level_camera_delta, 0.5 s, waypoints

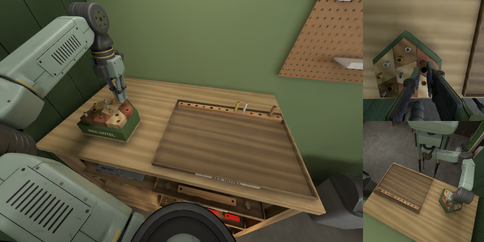R -241 308 449, 1 100 -1, 97 -2 -22, 13. Base. Head 2 45. Camera 451, 0 70 71, 100 0 0

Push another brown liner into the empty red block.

R500528500500500501497 B500500499
